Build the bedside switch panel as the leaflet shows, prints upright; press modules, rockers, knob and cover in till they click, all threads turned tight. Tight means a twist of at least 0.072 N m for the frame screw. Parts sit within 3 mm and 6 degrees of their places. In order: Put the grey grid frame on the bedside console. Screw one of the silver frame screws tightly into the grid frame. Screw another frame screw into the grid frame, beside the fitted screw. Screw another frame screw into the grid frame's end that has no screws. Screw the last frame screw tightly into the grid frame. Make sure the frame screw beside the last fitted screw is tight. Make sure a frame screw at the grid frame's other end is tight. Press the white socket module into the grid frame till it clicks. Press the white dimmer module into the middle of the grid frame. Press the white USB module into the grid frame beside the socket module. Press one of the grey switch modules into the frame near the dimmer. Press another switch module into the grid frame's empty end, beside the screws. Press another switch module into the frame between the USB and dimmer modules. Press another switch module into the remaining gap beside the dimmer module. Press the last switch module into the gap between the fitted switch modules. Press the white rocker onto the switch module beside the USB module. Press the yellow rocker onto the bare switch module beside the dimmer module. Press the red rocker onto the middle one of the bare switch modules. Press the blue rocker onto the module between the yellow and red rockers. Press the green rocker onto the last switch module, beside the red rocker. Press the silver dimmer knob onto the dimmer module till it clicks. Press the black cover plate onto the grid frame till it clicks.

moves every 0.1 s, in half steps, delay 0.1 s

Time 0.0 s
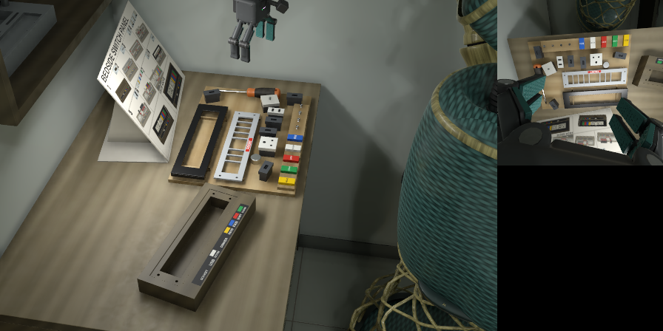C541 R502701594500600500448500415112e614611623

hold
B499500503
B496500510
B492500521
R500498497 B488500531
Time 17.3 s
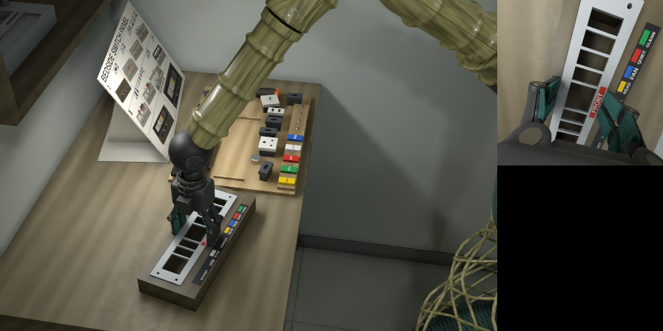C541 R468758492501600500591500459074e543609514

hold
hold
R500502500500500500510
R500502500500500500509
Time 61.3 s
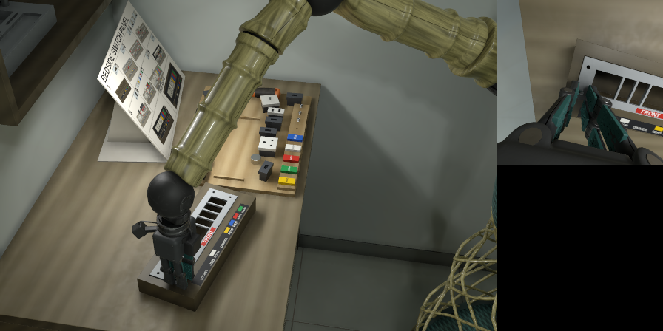C541 R460756458500600500530500595016e528629531

R500500500500480500500
hold
hold
R500500500500500500484
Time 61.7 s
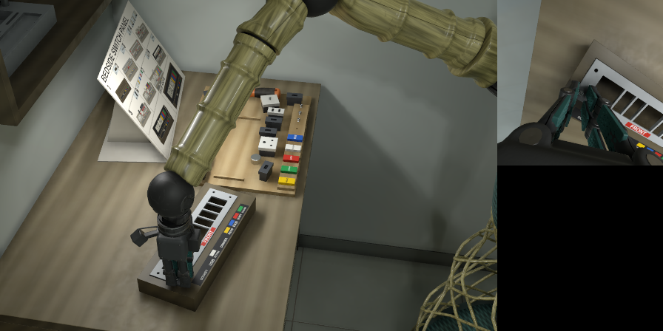C541 R460756459500600500515500599016e528630532

hold
hold
hold
R501500498500508500500
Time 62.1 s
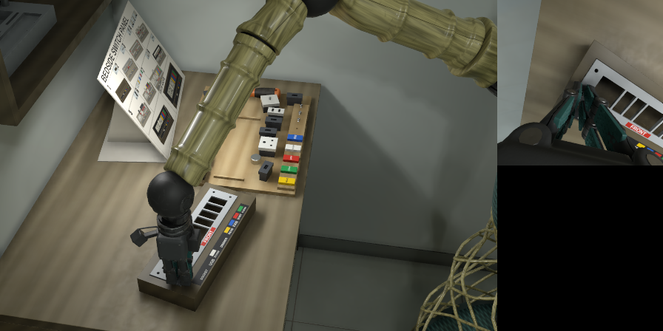C541 R460756459500600500515500599008e528630532

R501502496500546500500
R499502492500588500500
R496504492500606500500
R496504492500608500500
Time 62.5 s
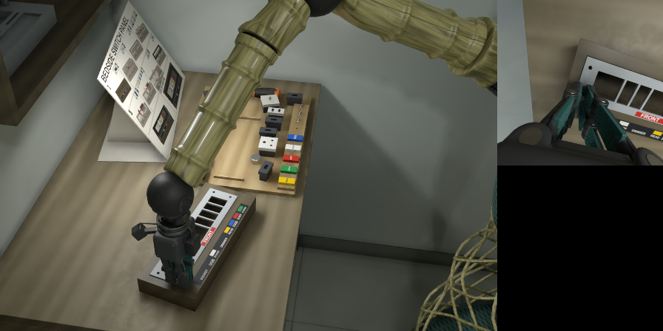C541 R460756458500600500548500588008e529628527

R495504493500610500500
R492504494500610500500
R492504497500610500500
R491504498500610500500
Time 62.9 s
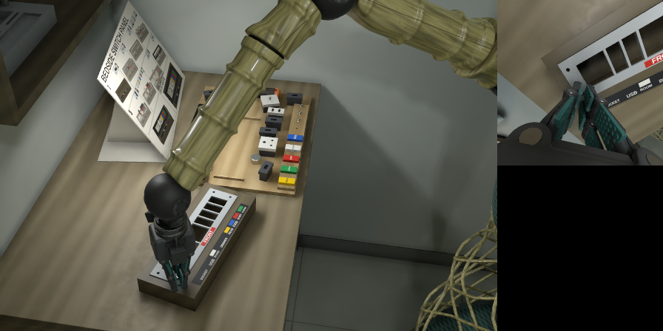C541 R459756457500600500597500524008e533624515

R491504498502610501500
R492504501502610501500
R493504502500610500500
R492504504500610500500
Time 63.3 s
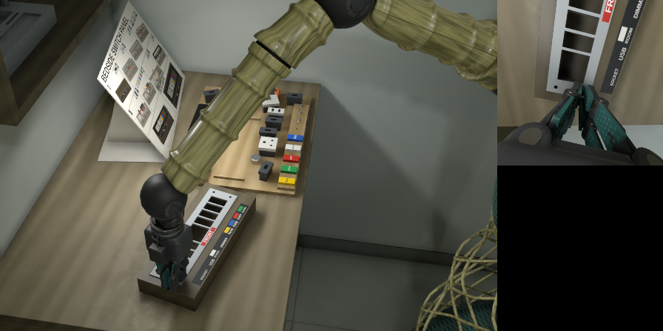C541 R457756457500600500583500444008e538621502

R493504505502610501500
R495504506502610501500
R498504506502608501500
R499504507502608501500
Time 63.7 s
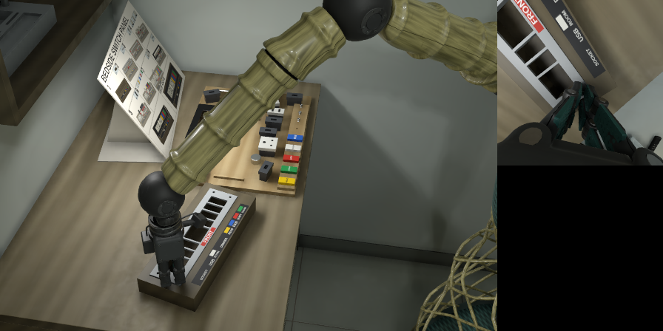C541 R456756459501600499513499401008e543621490

R502504507503610500500
R502504507501606498500
R503502505500586500500
R505502504502562501500
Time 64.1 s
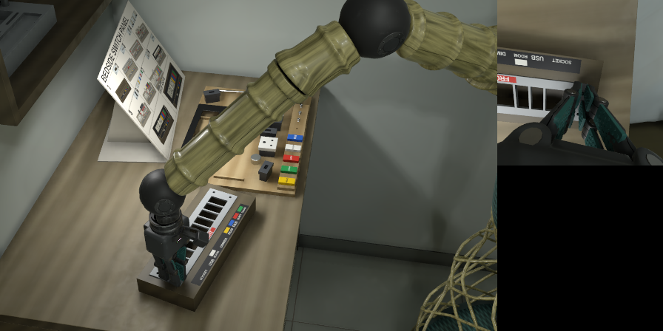C541 R456756460500600499437500423008e548623479

R503500502503534500500
hold
R502502501500500500500
hold
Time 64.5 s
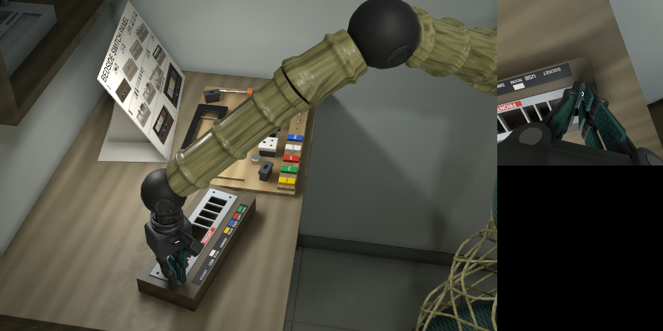C541 R457756461500600500417500445008e551624474

hold
R502502501501500498510
R502502501501500498508
hold
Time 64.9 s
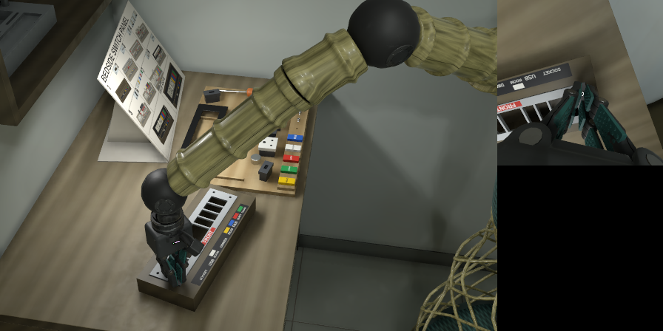C541 R457756461500600500417500445015e551623474

R500502500
R498502499500492500500
R497496498500452500500
R494492495500412500500
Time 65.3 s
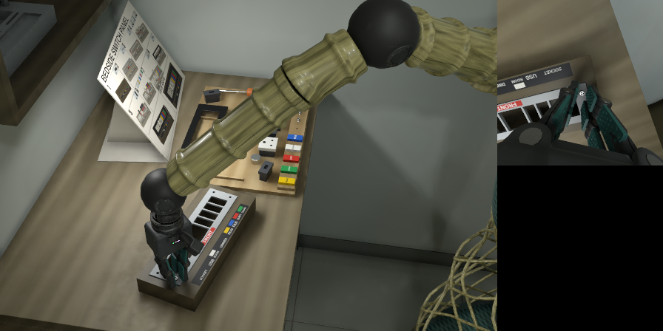C541 R457756461500600500418500443016e550624474

R494492495499394502500
R498494493499390502500
R499496492500392500500
R500498490500392500500
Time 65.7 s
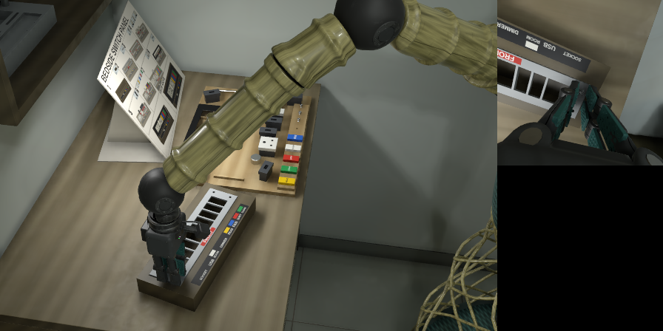C541 R456755459500600500489500401016e544620488

R502500491500392500500
R503498492500390500500
R505498494500392500500
R507500495499392502500
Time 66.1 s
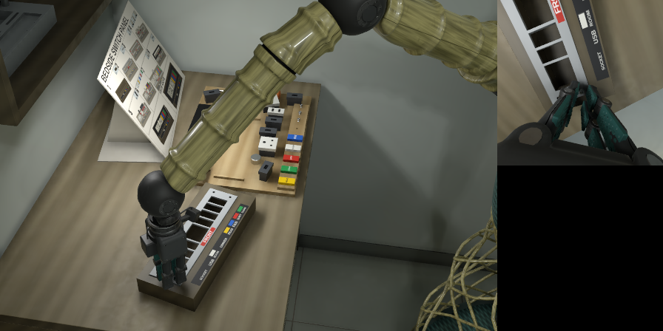C541 R456755458500600500566500425016e539620500

R507500495499392502500
R508500496500392500500
R510500500500390500500
R509502502500392500500
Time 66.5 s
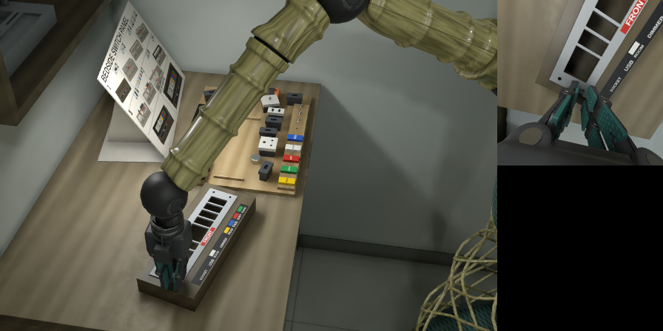C541 R457755457500600500599500488016e536622510

R509500502500392500500
R508500503500392500500
R506502505500390500500
R505506507500396500500
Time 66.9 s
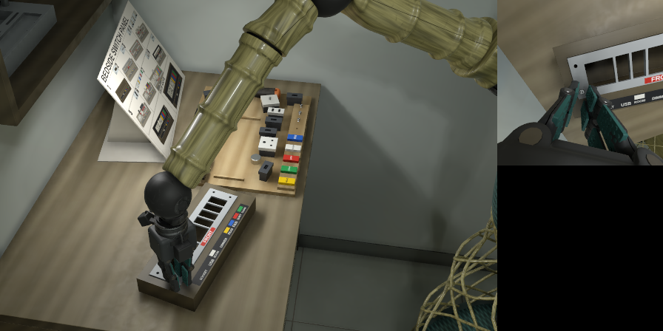C541 R459755457500600500575500566016e531625522

R503508505500414500500
R502504504500438500500
R502500501500468500500
hold
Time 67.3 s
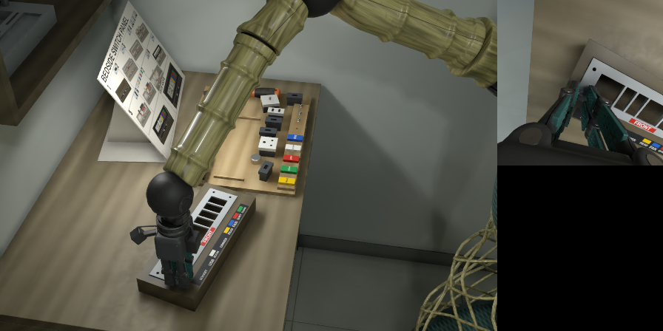C541 R460756458500600500517500599016e528630531

hold
hold
R500500500500500500484
hold
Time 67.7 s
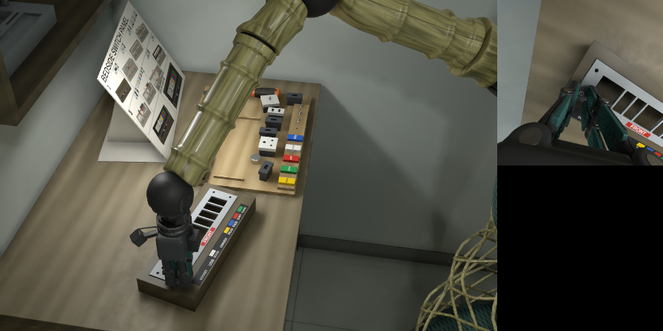C541 R460756458500600500516500599016e528630531

hold
hold
R501500498500526500500
R499502494500570500500
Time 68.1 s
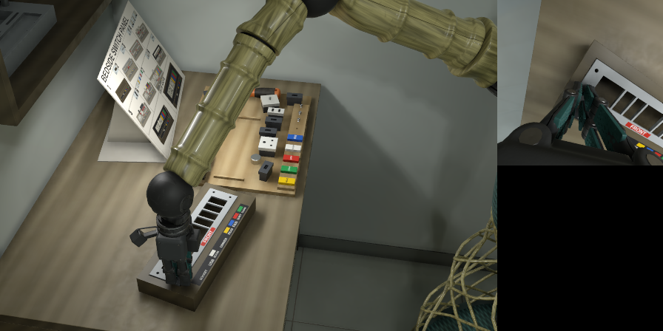C541 R460756458500600500518500598008e528630531

R498504493500598500500
R496504492500608500500
R495504493500610500500e517482450
R494504495500610500500
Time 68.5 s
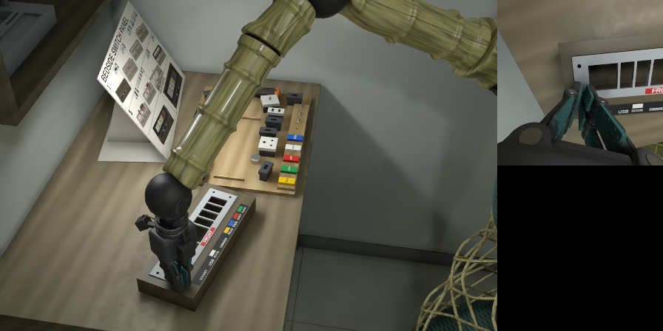C541 R459756457500600500580500561008e531626522

R492504497500610500500
R493504499500608500500
R493504499502608501500
R493504502502610501500
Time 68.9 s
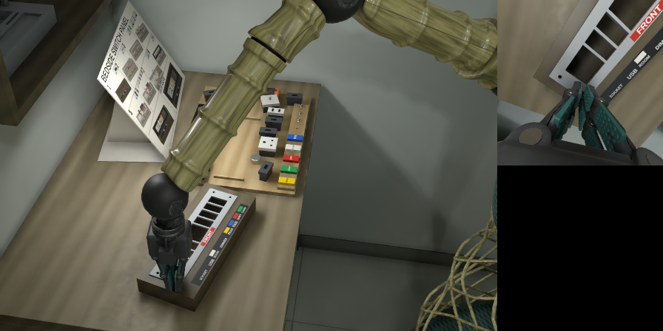C541 R457756457500600499596500472008e536622508

R493504502500610500500
R493504505500612500500
R495504506503610500500
R497504508503610500500
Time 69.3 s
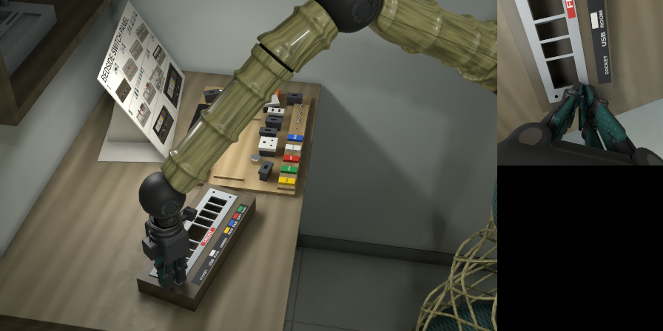C541 R456756458500600499553499415008e539621499

R497504508502610501500
R499504507500608500500
R501504508500608500500
R504504508503610500500
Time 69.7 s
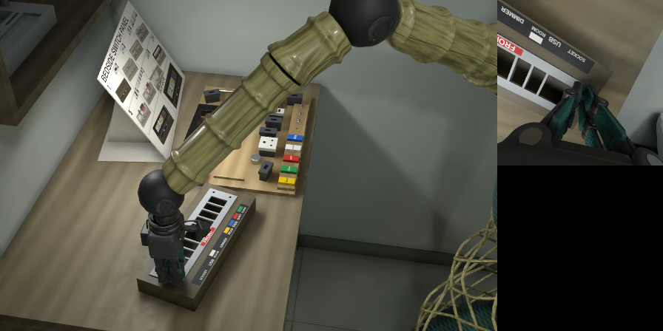C541 R456756460500600499473499404008e544621487

R505502507503598500500
R503502505503574500500
R502500504501548498500
hold
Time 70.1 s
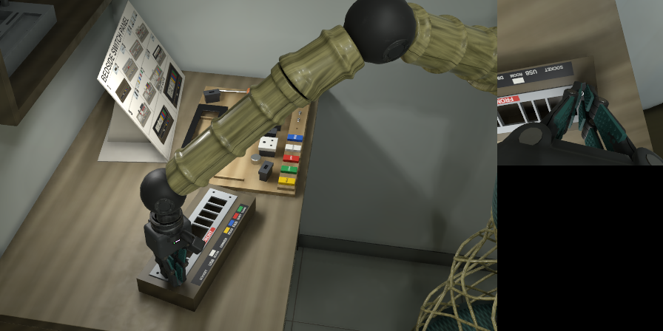C541 R457756461500600500420500440008e549623476

R500500503502504501500
hold
hold
R500500500500500500510
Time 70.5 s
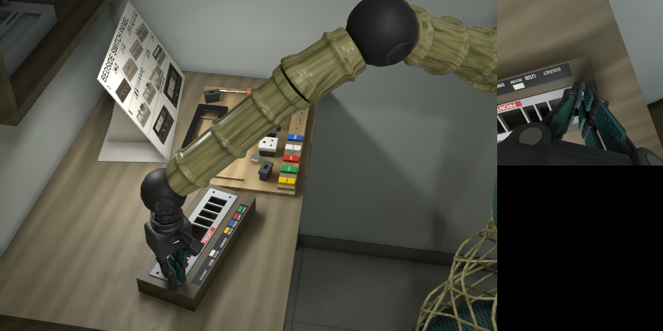C541 R457756461500600500417500445008e550623475

R500500500500500500508
hold
hold
R498500499500474500500
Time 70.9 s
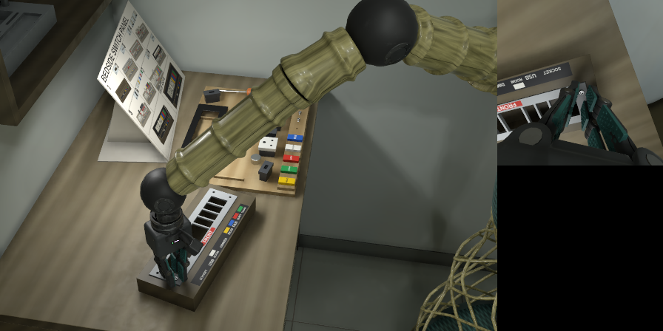C541 R457756461500600500417500445016e550623475

R497494498500430500500
R495492496502400501500
R495492493502392501500
R497494490500390500500
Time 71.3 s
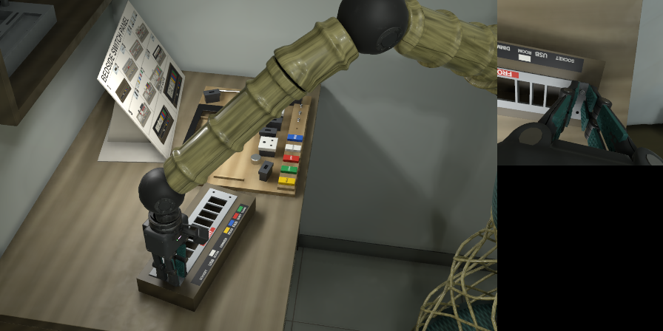C541 R456755460500600501459500409016e547621481

R499498492500392500500
R501500493500392500500
R503498492500390500500
R506498492500392500500
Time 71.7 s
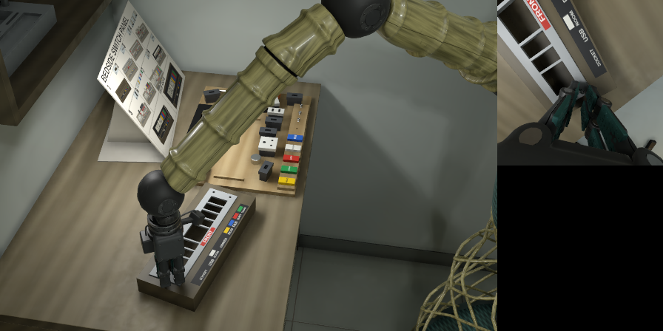C541 R456755458500600501549501413016e541620496

R508500493500392500500
R507500495500390500500
R508500496500392500500
R508500499500394500500
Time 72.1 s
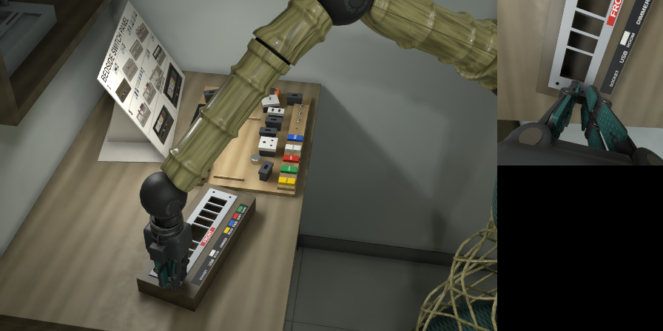C541 R457755457500600500595501468016e537621505

R510500500500392500500
R509500502500392500500
R508500503500392500500
R506502505500390500500
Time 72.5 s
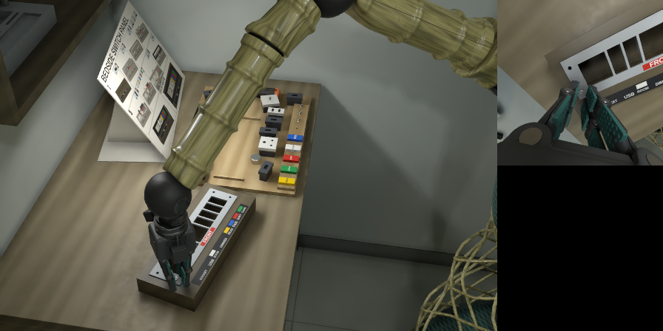C541 R459755457500600500588500548016e533623518

R506506505500390500500
R505508507500404500500
R502506504500428500500
R500502503500452500500
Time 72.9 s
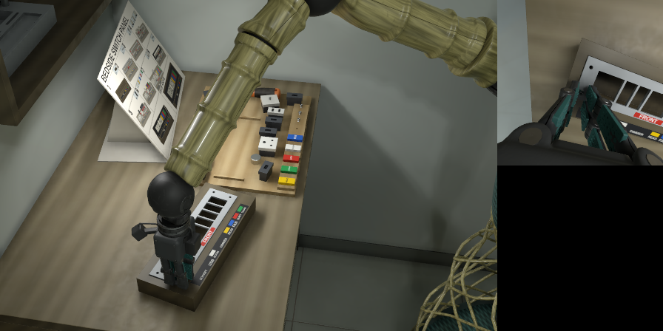C541 R460756458499600500530500595016e529629529

R502500501
hold
hold
R500500500500500500484
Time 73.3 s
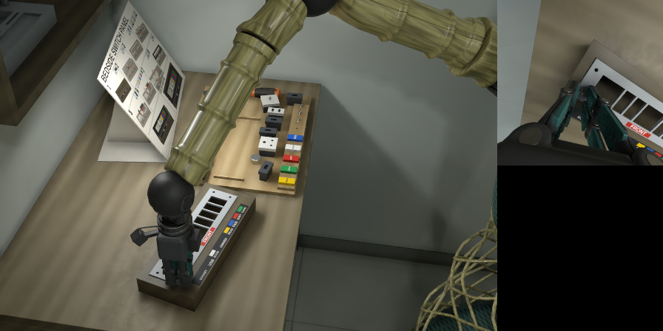C541 R460756459500600500516500599016e528630532

hold
hold
hold
R501500498500508500500
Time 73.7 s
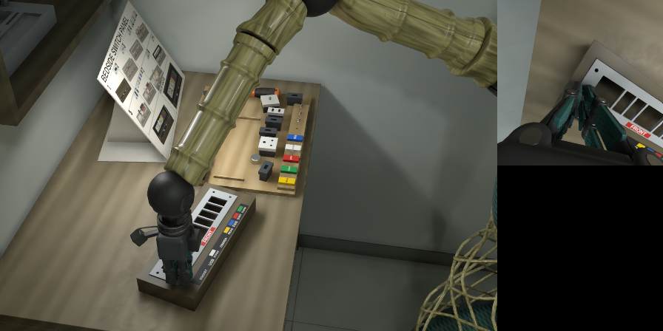C541 R460756459500600500516500599008e528630532

R500502497500546500500
R498502493500588497500
R498504493500604497500
R495504493500608500500
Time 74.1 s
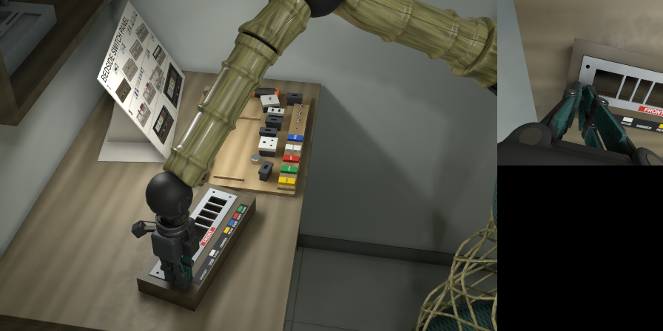C541 R459756458501600499565500576008e530627525

R494504495502610501500
R492504497502610501500
R492504497500610500500
R493504499500610500500
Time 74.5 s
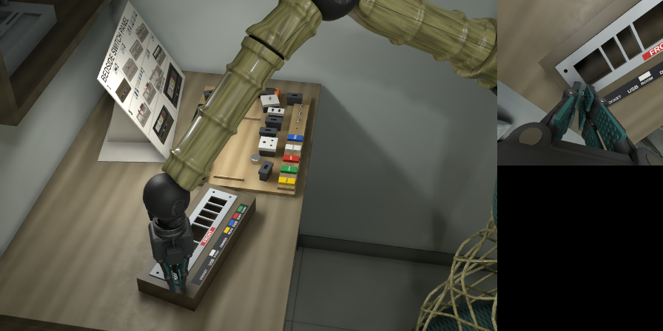C541 R458756457500600499599500513008e533624515

R492504501500610500500
R493504502503610500500
R493504505503608500500
R493504505502608501500
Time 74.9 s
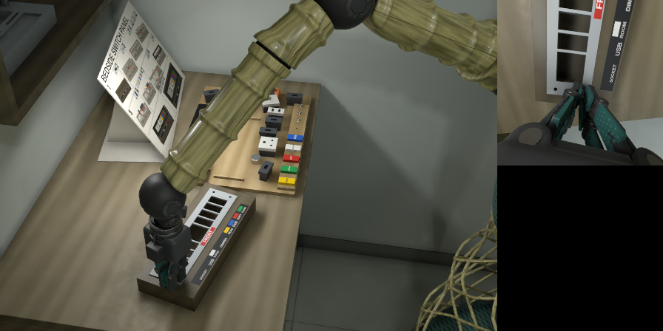C541 R457756458501600500576499435008e538622503

R495504506502610501500
R497504508502610501500
R498504509502610501500
R501504508500610500500
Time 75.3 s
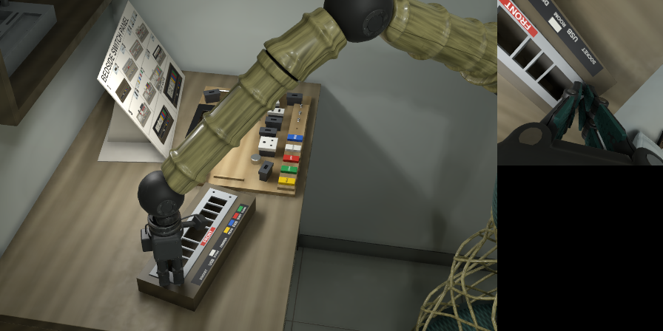C541 R456756459500600500493500400008e544621488

R501504508501610498500
R504504508503606500500
R503502505503586500500
R505502504502562501500
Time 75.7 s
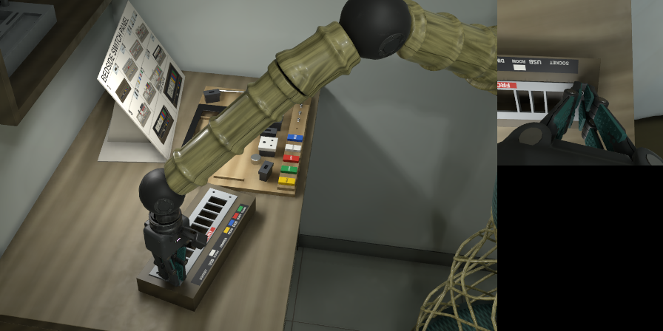C541 R456756461500600500431500428008e548622479

R502502501500532500500
hold
R500502500500502500500
hold
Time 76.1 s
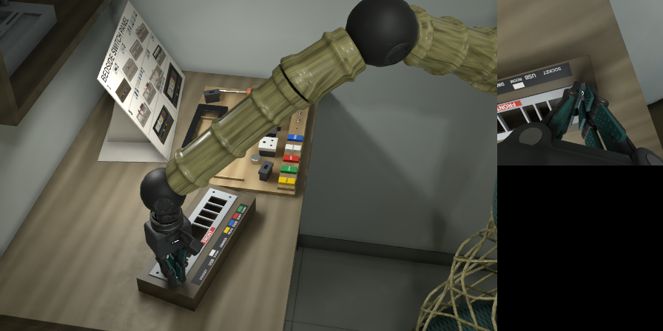C541 R457756461500600500417500444008e550623475

R500500500502500501510
R500500500502498501508
hold
R502502501500500500500
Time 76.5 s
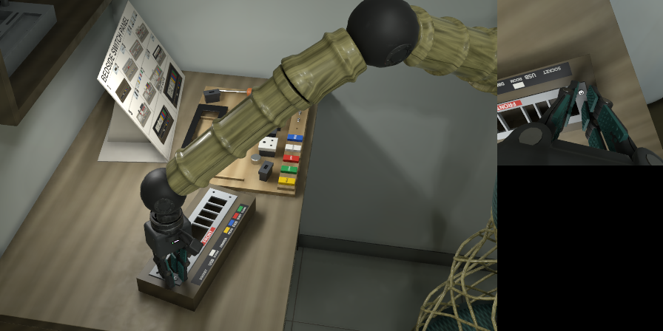C541 R457756461500600500417500444016e550623474

R500502500500492500500
R497498498500454500500
R497494495500412500500
R497492495500394500500
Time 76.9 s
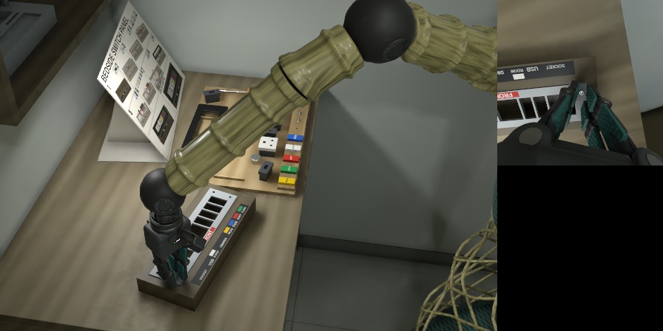C541 R456756461500600500433500426016e549623477

R498492493500392500500
R499496492500392500500
R499498492500392500500
R501498493500390500500
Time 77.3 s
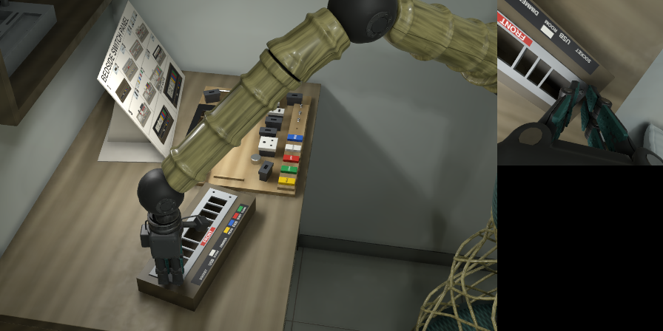C541 R456755459500600500509500400016e544620489

R503498492499390502500
R506500492499392502500
R507500495500394500500
R508500496500392500500
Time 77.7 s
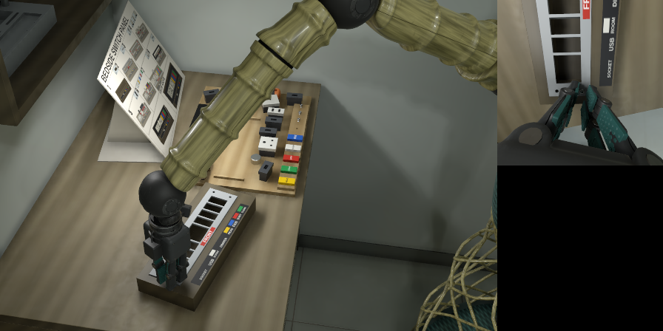C541 R457755457500600500586500449016e538621504

R510500497500390500500
R508500499500392500500
R509500502500390500500
R508502503500392500500
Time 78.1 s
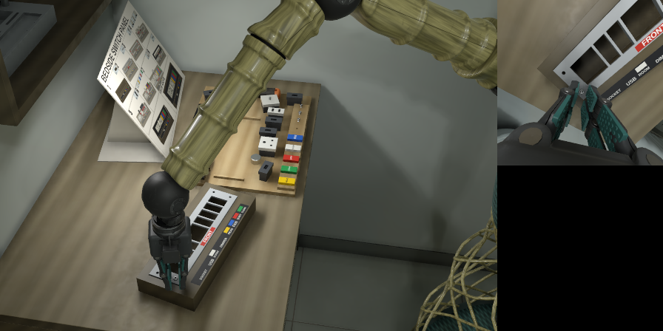C541 R458755457500600500596500529016e533623516

R508500503500392500500
R506502505500392500500
R505506507500394500500
R503508505500414500500
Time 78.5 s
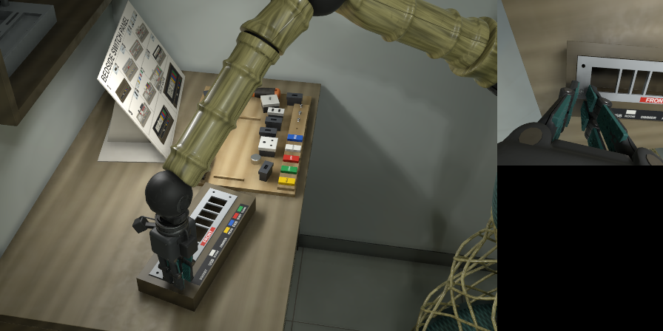C541 R460755458500600500552500585016e530627525

R502504504500438500500
R502500501500468500500
hold
hold
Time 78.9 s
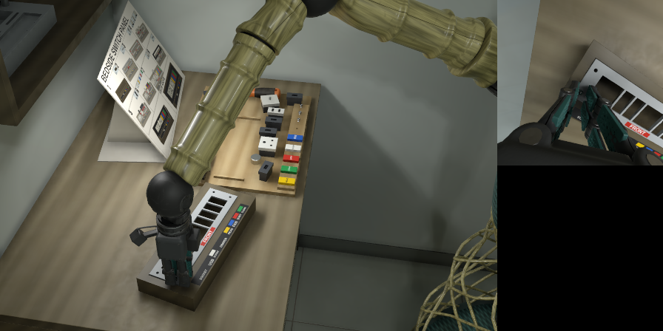C541 R460756459500600500515500599016e528630532

hold
R501500498500500500484
hold
hold
hold
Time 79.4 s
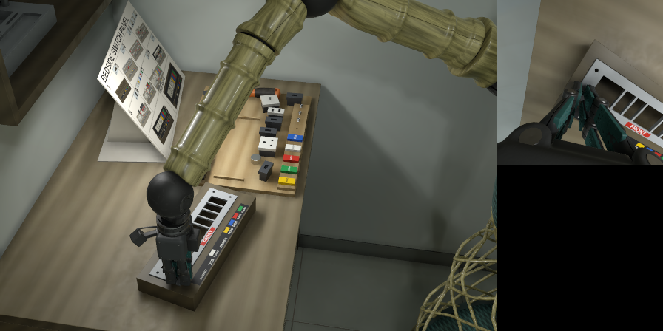C541 R460756459500600500516500599008e528630532

R500500500500526500500
R498502496498570499500
R498504493500600500500
R496506492500608500500
